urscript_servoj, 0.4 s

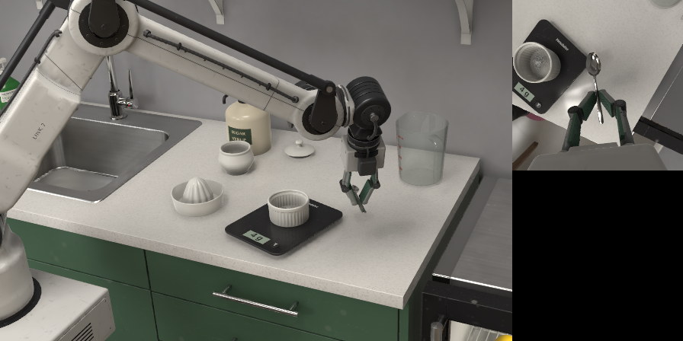R joints 52 41 122 16 89 94, 543 -548 1008, 23 16 -96, 56 -83 0, 7. Torso joints 353. Camera -812 -1061 1817, 78 43 -45, 45 -89 -7
servoj([0.9104, 0.7146, 2.1288, 0.2814, 1.5570, 1.6321])
rq_move(240)
set_torso([0.353])

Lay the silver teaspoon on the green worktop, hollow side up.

servoj([0.9709, 0.8430, 2.2611, 0.4205, 1.5086, 1.7046])
rq_move(255)
